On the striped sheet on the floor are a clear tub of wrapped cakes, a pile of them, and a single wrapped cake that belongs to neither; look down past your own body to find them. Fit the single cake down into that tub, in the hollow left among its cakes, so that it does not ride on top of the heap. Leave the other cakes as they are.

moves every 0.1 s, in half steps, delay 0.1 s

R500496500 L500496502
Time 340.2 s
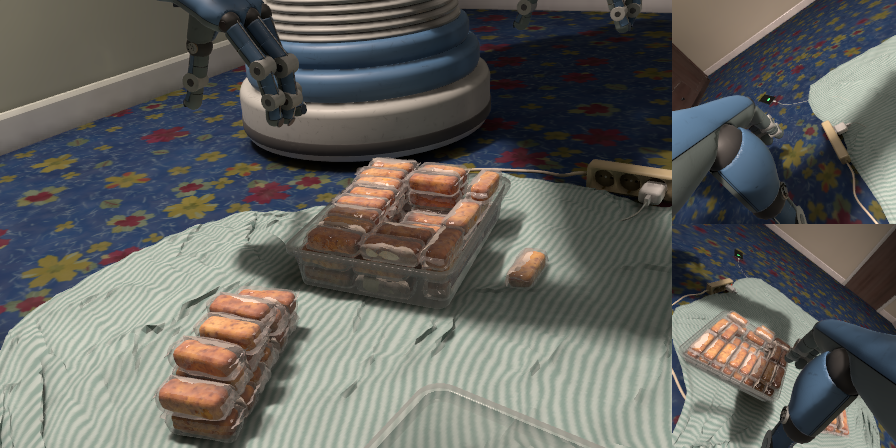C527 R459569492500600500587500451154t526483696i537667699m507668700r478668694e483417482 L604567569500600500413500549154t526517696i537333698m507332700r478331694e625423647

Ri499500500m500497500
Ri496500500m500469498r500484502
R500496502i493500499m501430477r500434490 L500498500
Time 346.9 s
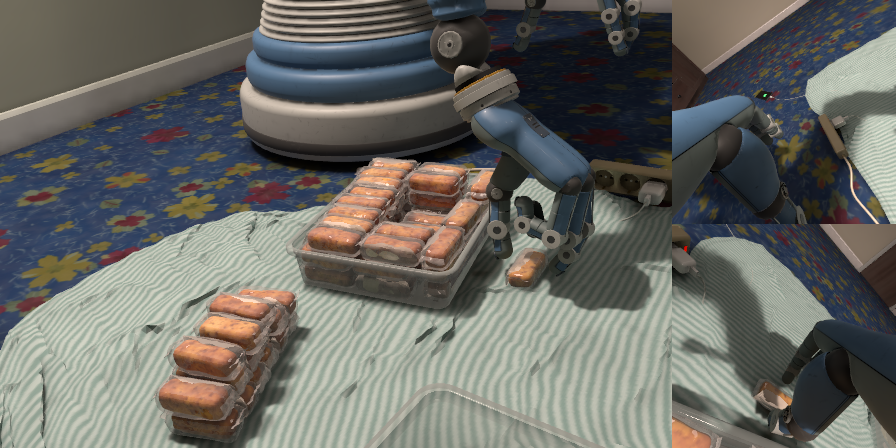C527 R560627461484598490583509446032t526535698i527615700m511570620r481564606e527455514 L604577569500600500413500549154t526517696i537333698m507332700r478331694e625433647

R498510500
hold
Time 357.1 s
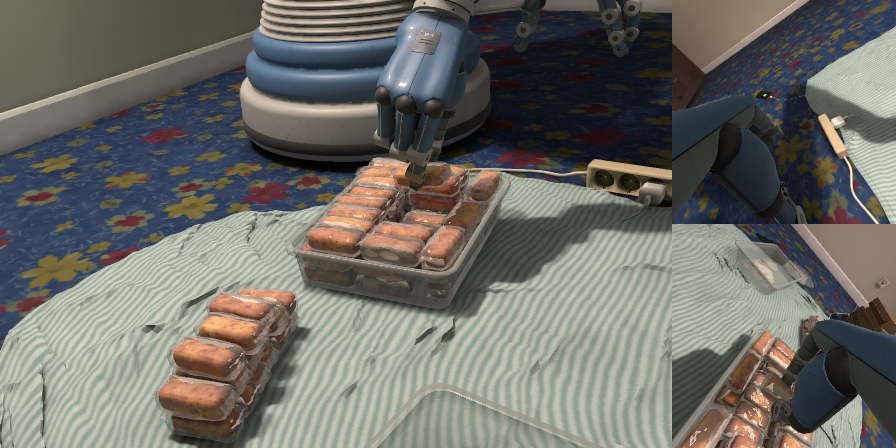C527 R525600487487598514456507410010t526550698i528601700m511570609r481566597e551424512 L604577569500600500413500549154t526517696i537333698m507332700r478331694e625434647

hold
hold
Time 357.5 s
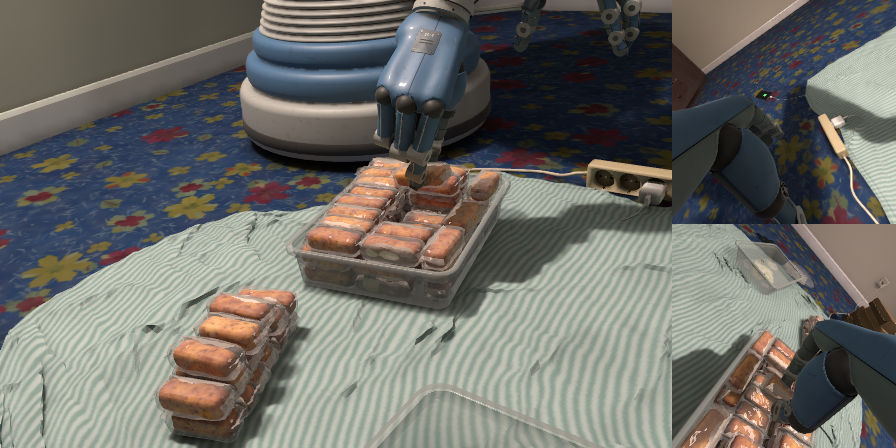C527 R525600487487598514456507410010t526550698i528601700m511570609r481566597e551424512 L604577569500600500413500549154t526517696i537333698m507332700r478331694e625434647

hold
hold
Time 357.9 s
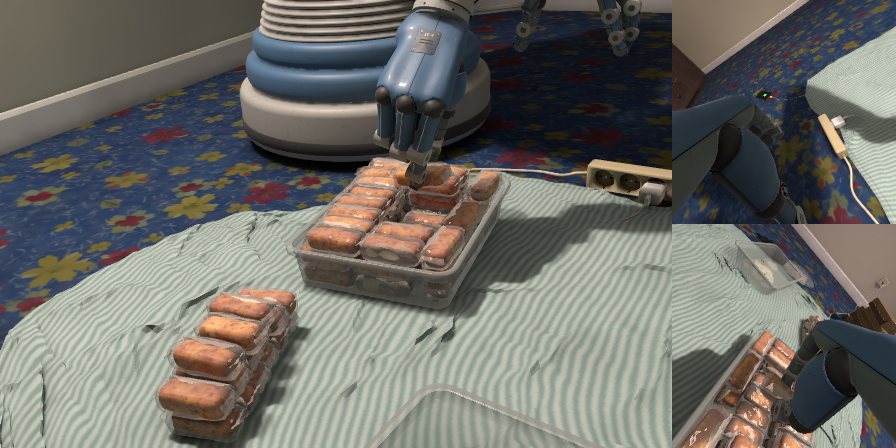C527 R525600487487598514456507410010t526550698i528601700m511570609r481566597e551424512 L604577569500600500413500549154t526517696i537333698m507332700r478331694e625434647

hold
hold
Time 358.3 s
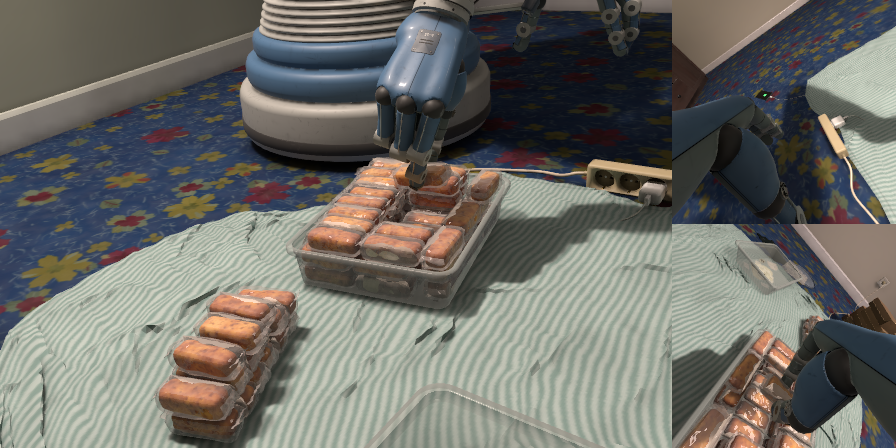C527 R525600487487598514456507410010t526550698i528601700m511570609r481566597e551424512 L604577569500600500413500549154t526517696i537333698m507332700r478331694e625434647

hold
hold
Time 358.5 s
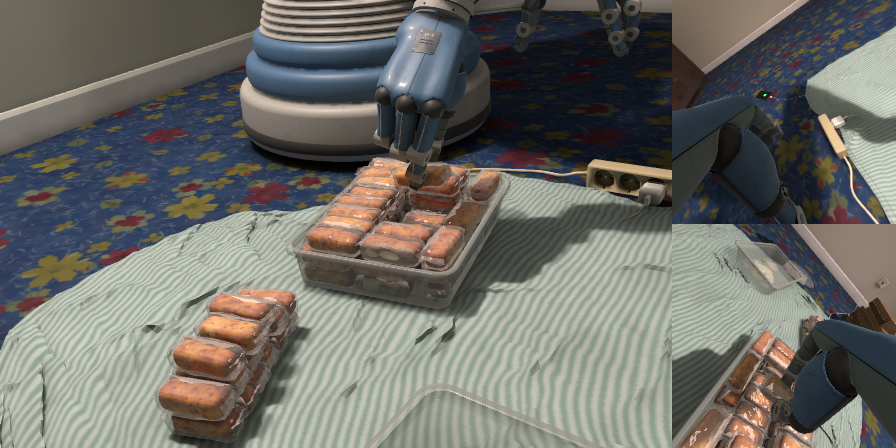C527 R525600487487598514456507410010t526550698i528601700m511570609r481566597e551424512 L604577569500600500413500549154t526517696i537333698m507332700r478331694e625434647

hold
hold
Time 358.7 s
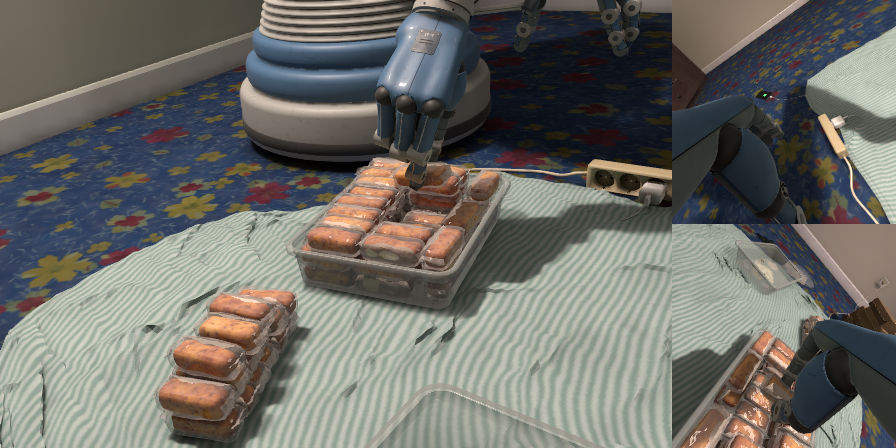C527 R525600487487598514456507410010t526550698i528601700m511570609r481566597e551424512 L604577569500600500413500549154t526517696i537333698m507332700r478331694e625434647

hold
hold
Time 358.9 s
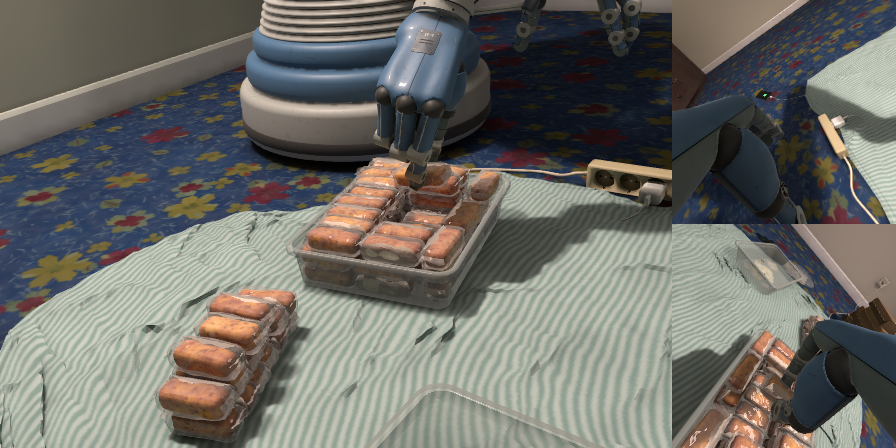C527 R525600487487598514456507410010t526550698i528601700m511570609r481566597e551424512 L604577569500600500413500549154t526517696i537333698m507332700r478331694e625434647

R502510500
R506526499
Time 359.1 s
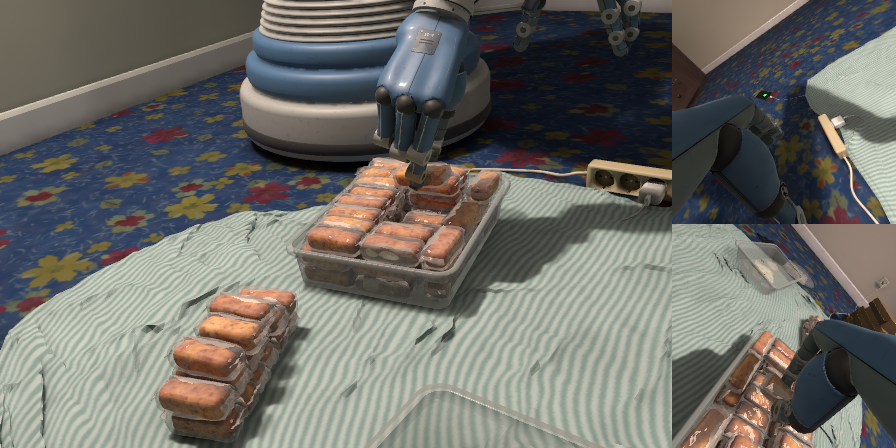C527 R525600487487598514456507410010t526550698i528601700m511570609r481566597e551424512 L604577569500600500413500549154t526517696i537333698m507332700r478331694e625434647

R506538499
R502542498
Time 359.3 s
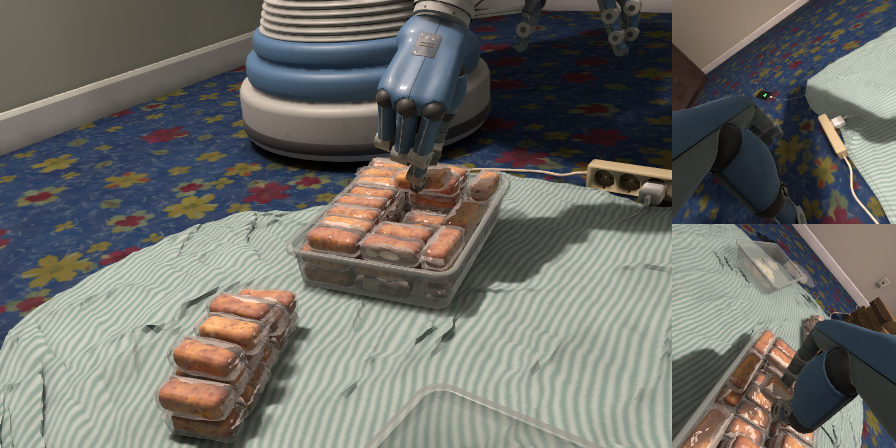C527 R525602487487598514456507410010t526550698i528601700m511570609r481566597e551426512 L604577569500600500413500549154t526517696i537333698m507332700r478331694e625434647

R500540500
R498540502
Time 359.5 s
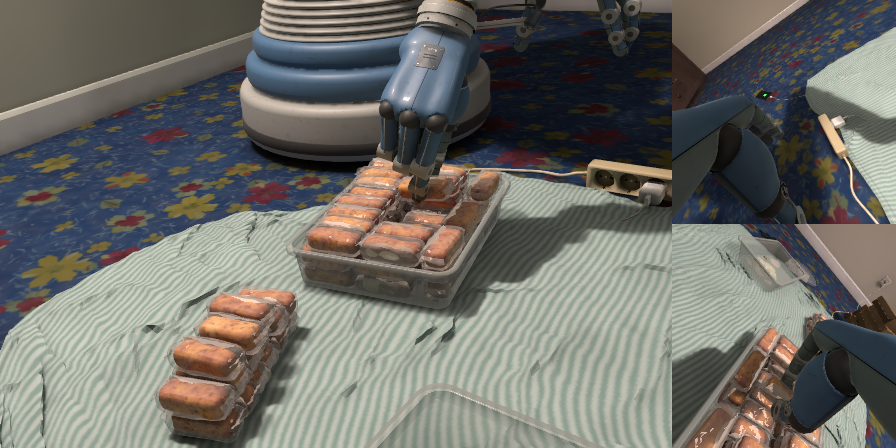C527 R526606487487598514456507411010t526550698i528601700m511570609r481566597e550430513 L604577569500600500413500549154t526517696i537333698m507332700r478331694e625434647

R498536502
R496532504
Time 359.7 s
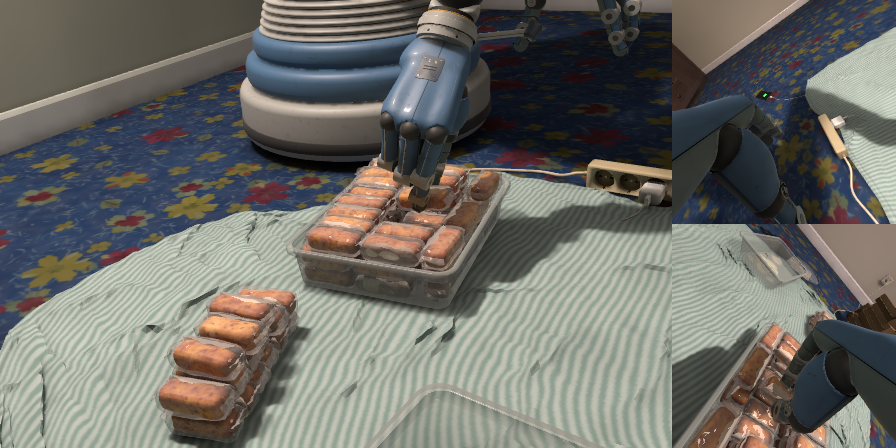C527 R526610487487598514456507411010t526550698i528601700m511570609r481566597e548434514 L604577569500600500413500549154t526517696i537333698m507332700r478331694e625434647

R496528504t500503499i500497499
R494526503m500500499
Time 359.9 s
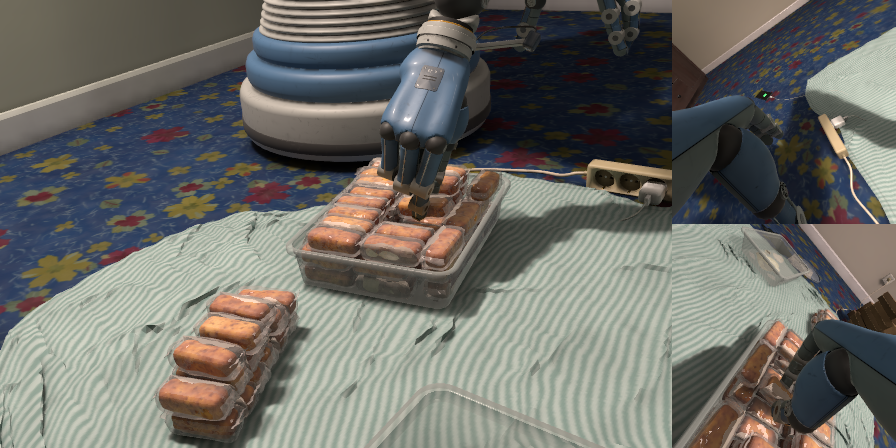C527 R525614487487598514456507411010t526550698i528601700m511570609r481566597e547438515 L604577569500600500413500549154t526517696i537333698m507332700r478331694e625434647

R494522503r500501499
R494520503
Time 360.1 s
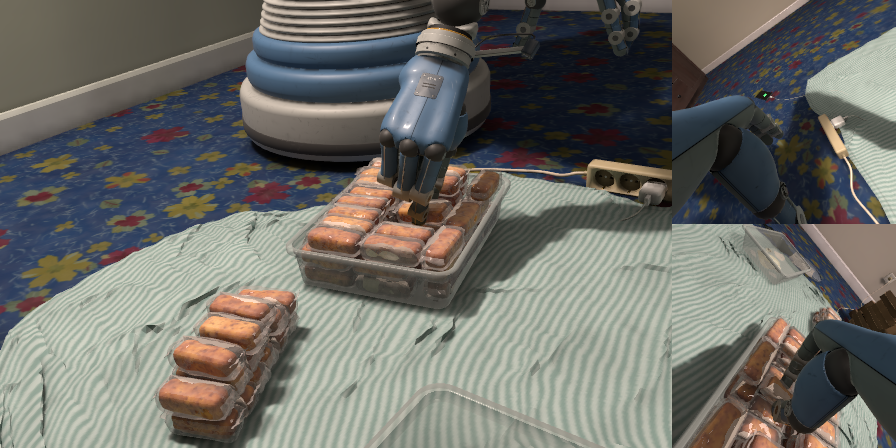C527 R525617488487598514456507411009t526550697i529601699m511570609r481566597e546440516 L604577569500600500413500549154t526517696i537333698m507332700r478331694e625434647

R496516504
R496512504
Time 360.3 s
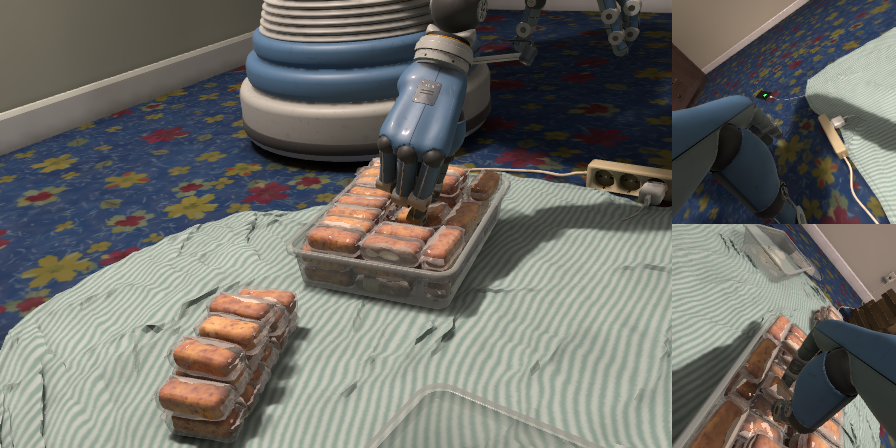C527 R524619488487598514456507411009t526550697i529600699m511570608r481567596e545443517 L604577569500600500413500549154t526517696i537333698m507332700r478331694e625434647

R498506502t500502500i500499500m499500501r500499501
R498502500
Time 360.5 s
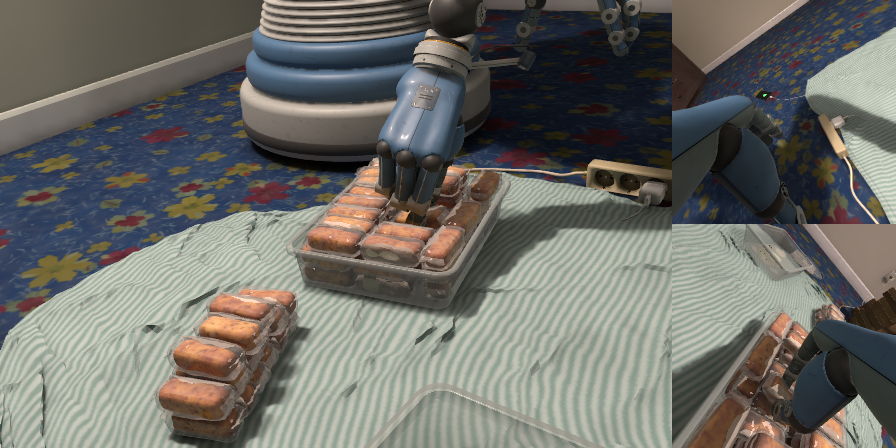C527 R524621488487598514456507411009t526550697i529600699m511570608r481567596e544444518 L604577569500600500413500549154t526517696i537333698m507332700r478331694e625434647

R498500500
hold
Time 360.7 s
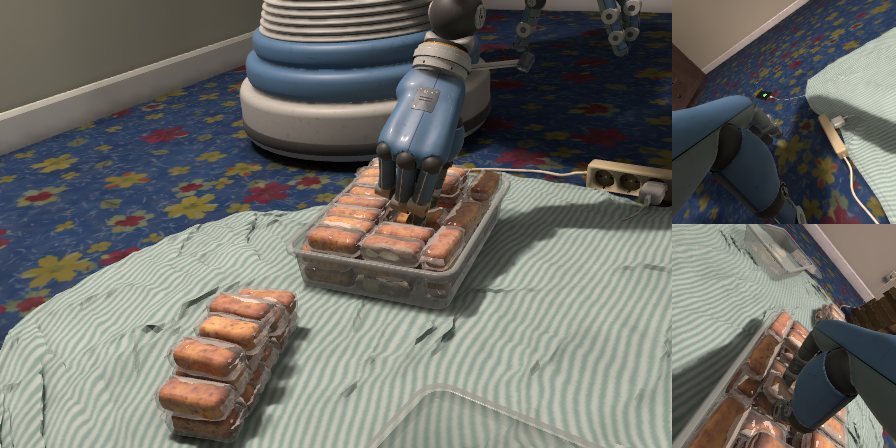C527 R524621488487598514456507410010t526550698i528601700m511570609r481566597e543445518 L604577569500600500413500549154t526517696i537333698m507332700r478331694e625434647

Ri500498500
hold
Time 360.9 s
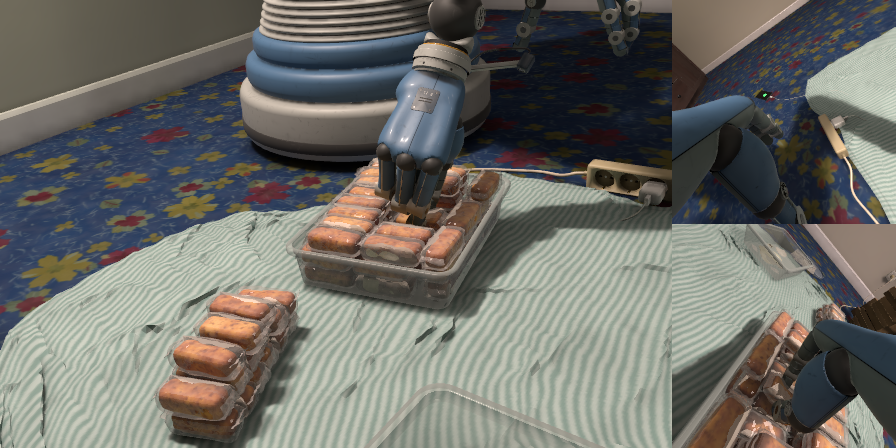C527 R524621488487598514456507410010t526550698i529601700m511570609r481566597e543445518 L604577569500600500413500549154t526517696i537333698m507332700r478331694e625434647

hold
Ri501496499
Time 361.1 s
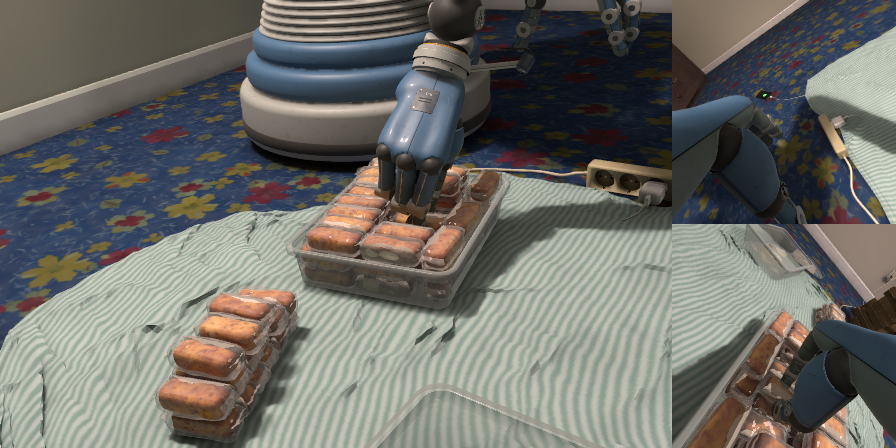C527 R524621488487598514456507410010t526550698i528602700m511570609r481566597e543445518 L604577569500600500413500549154t526517696i537333698m507332700r478331694e625434647

hold
hold
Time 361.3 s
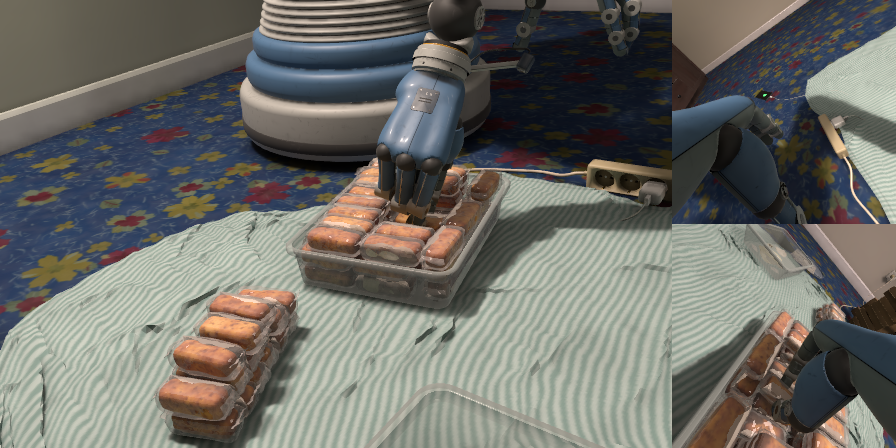C527 R524621488487598514456507410010t526550698i529601700m511570609r481566597e543445518 L604577569500600500413500549154t526517696i537333698m507332700r478331694e625434647

Rm500500501r500500501
Rt500499500i499501500m500500503r500500503
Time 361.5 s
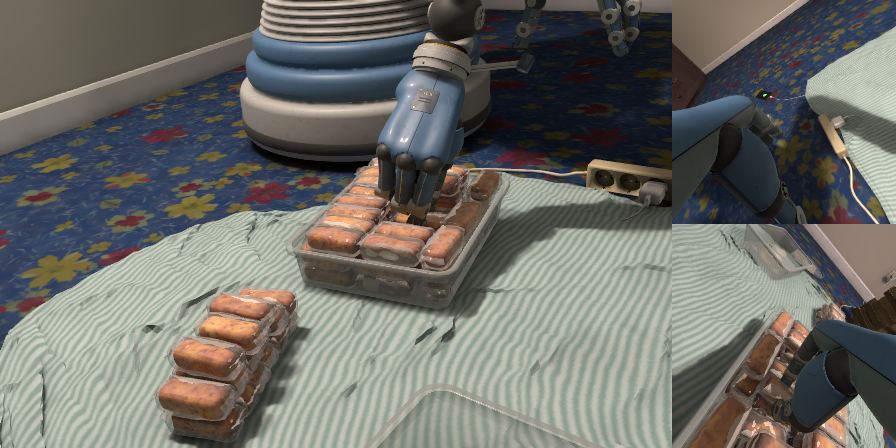C527 R524621488487598514456507410010t526550698i529601700m511570609r481566597e543445518 L604577569500600500413500549154t526517696i537333698m507332700r478331694e625434647

Rt500493500i498506500m500500507r500499507
Rt500490500i498509500m500500509r500499508
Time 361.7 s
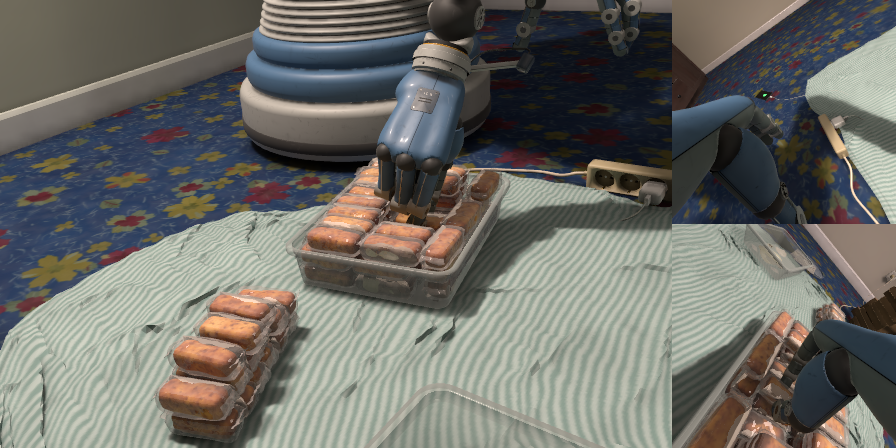C527 R524621488487598514456507410010t526550698i529601700m511570610r481566598e543445518 L604577569500600500413500549154t526517696i537333698m507332700r478331694e625434647

Rt501491500i499508500m500499506r500499506
Ri499504500m500500504
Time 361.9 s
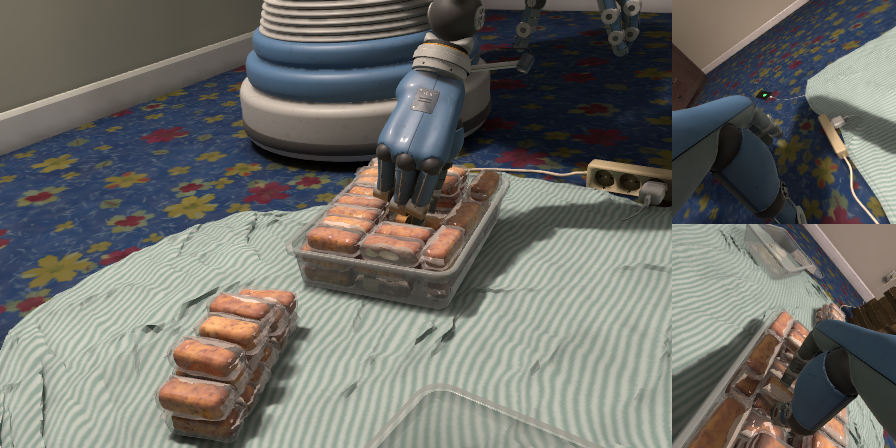C527 R524621488487598514456507410018t526544698i528606700m511570616r481565604e543445518 L604577569500600500413500549154t526517696i537333698m507332700r478331694e625434647

Rt500498500i500501500
hold
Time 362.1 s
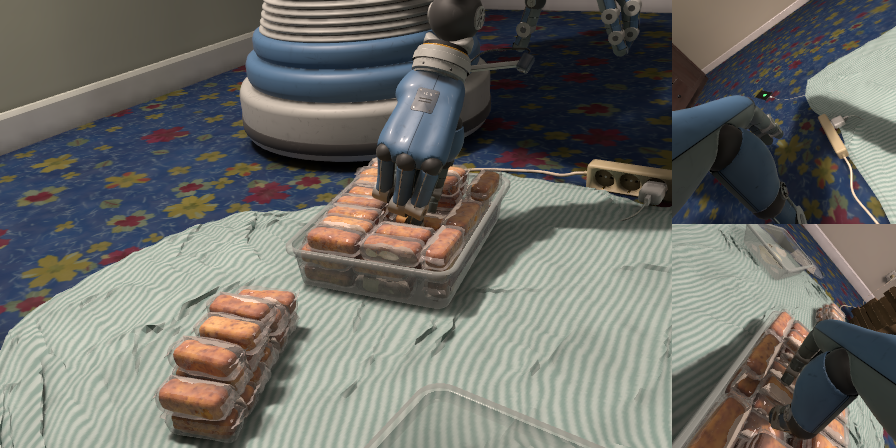C527 R524621488487598514456507410025t527539698i527610700m511569619r481565606e543445518 L604577569500600500413500549154t526517696i537333698m507332700r478331694e625434647

R500492502
R500476502
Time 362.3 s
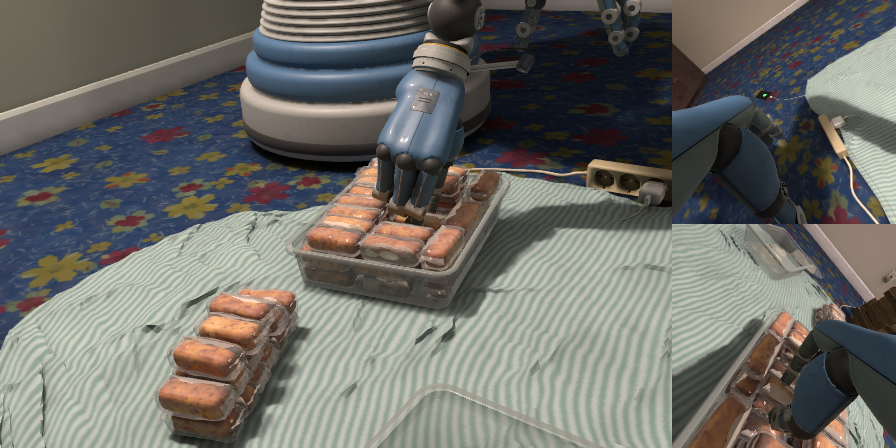C527 R524621488487598514456507410025t526539698i528610700m511570620r481565606e543445518 L604577569500600500413500549154t526517696i537333698m507332700r478331694e625434647

R500456500
R500432500e530444485
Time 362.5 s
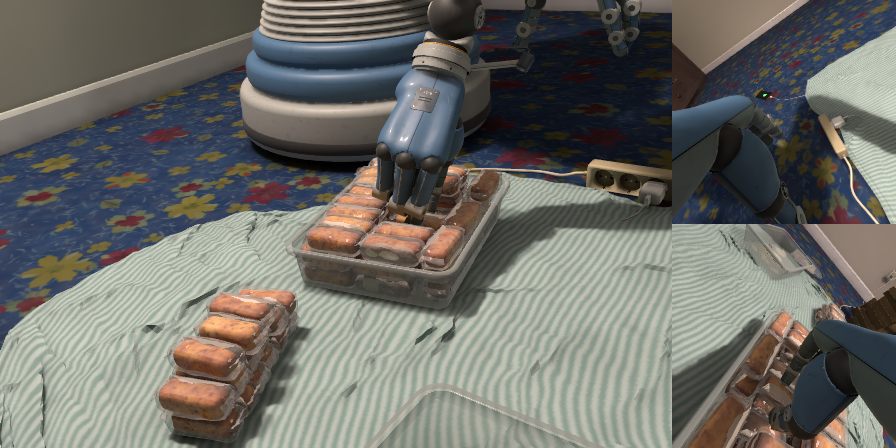C527 R524621488487598514456507410025t526539698i528610700m511570620r481565606e544444518 L604577569500600500413500549154t526517696i537333698m507332700r478331694e625434647

R500416500
R498396504
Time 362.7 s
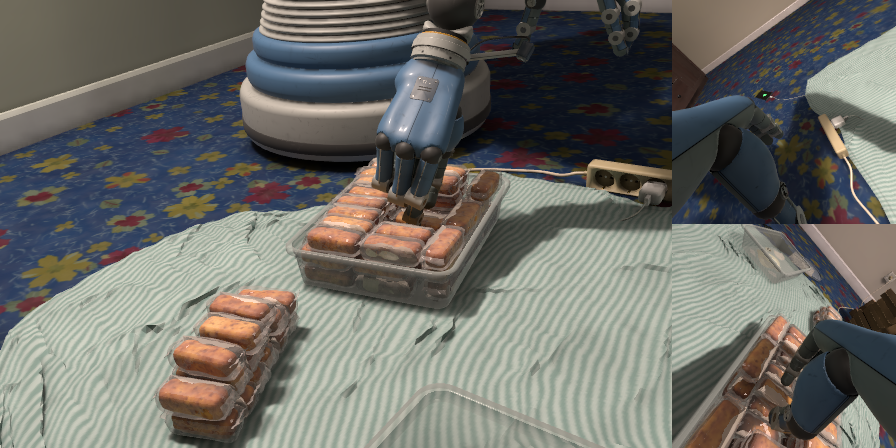C527 R524616488488598513456507410025t526539698i528610700m511570620r481565606e546440517 L604577569500600500413500549154t526517696i537333698m507332700r478331694e625434647

R495384508t500495500i499505500
R488378521t500487500i499513500
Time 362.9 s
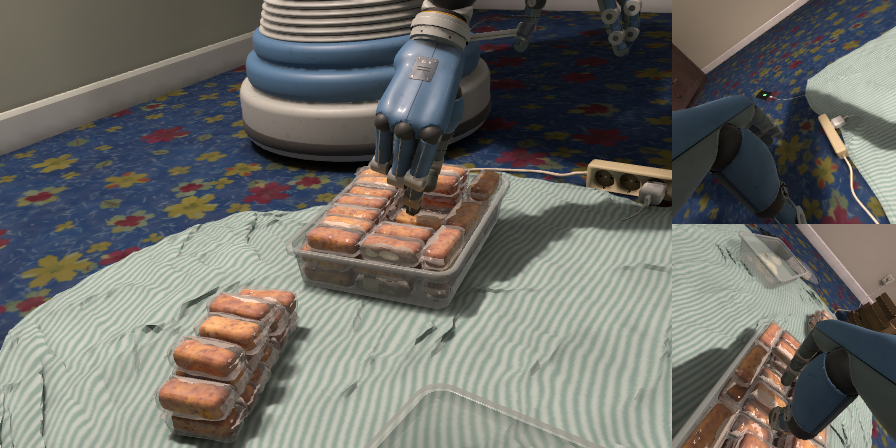C527 R524608488488598513456507410025t526539698i528610700m511570620r481565606e550432515 L604577569500600500413500549154t526517696i537333698m507332700r478331694e625433647

R480382536t500484500i499516500
R474398552
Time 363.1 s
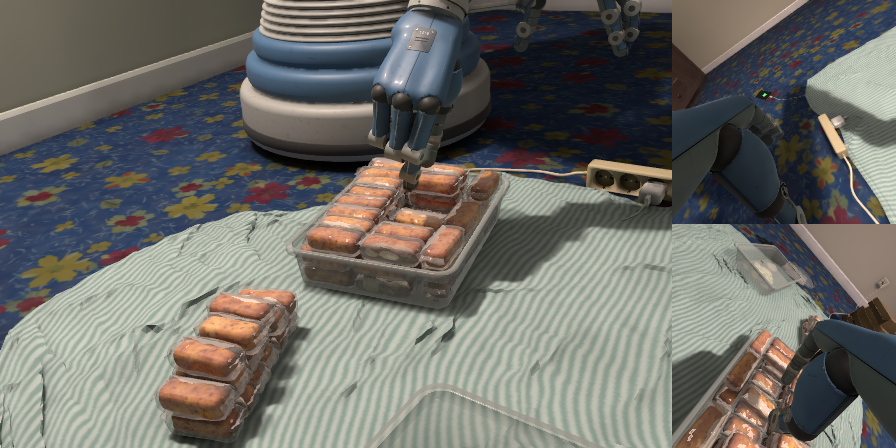C527 R524597489488598513456507410033t526534698i527616700m511570620r481565606e553421512 L604577569500600500413500549154t526517696i537333698m507332700r478331694e625433647

R472418557t500494500
R472440555
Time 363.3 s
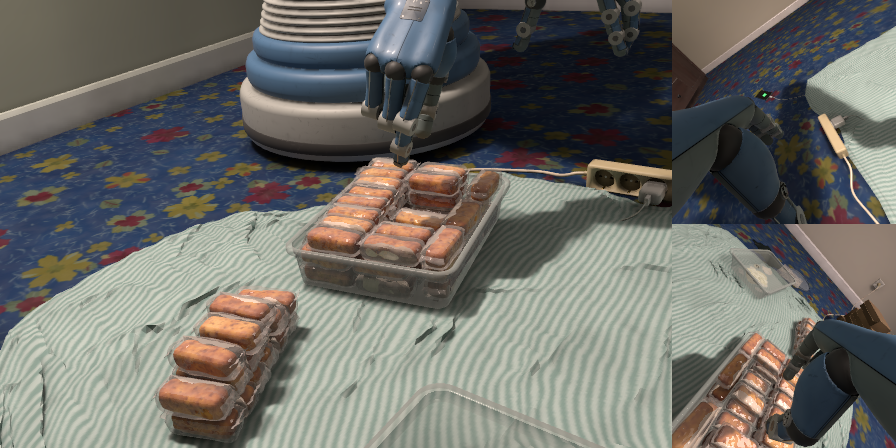C527 R522587493488598513456507410048t526524698i527626700m511570620r481565606e555413510 L604577569500600500413500549154t526517696i537333698m507332700r478331694e625433647

R477458546
R485474529
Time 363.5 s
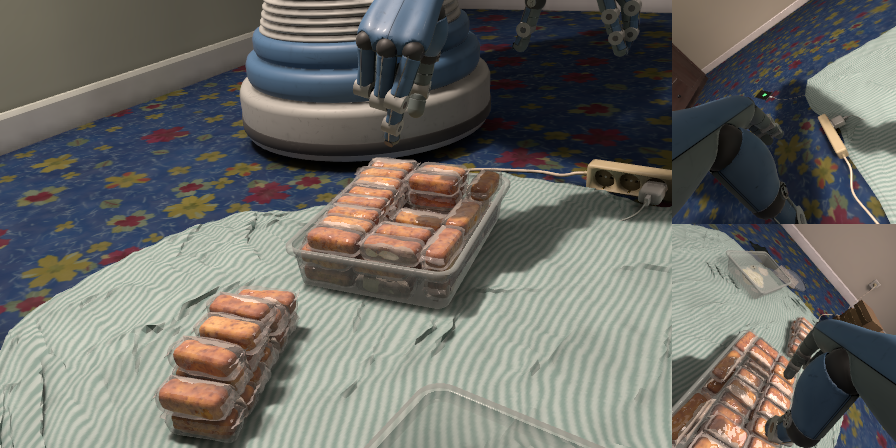C527 R519582498488598513456506410050t526522698i527627700m511570620r481565606e556408509 L604577569500600500413500549154t526517696i537333698m507332700r478331694e625434647

R493488513
hold
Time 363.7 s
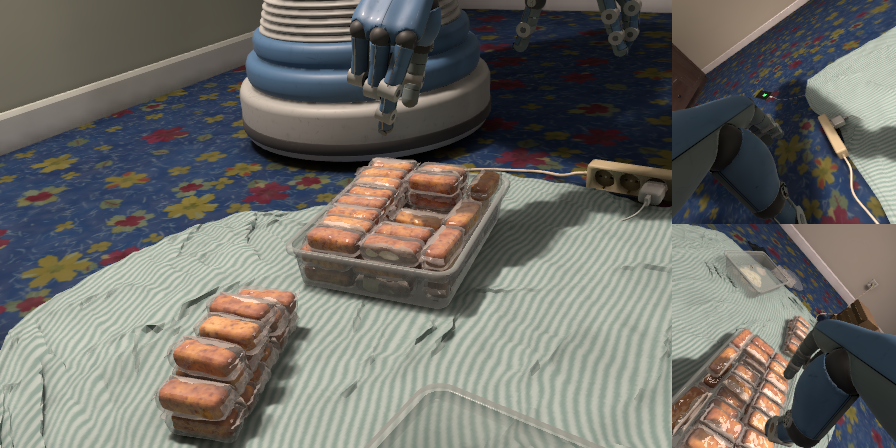C527 R518579501488598513456506410050t526522698i526627700m511570620r481565606e556407509 L604577569500600500413500549154t526517696i537333698m507332700r478331694e625434647

hold
hold
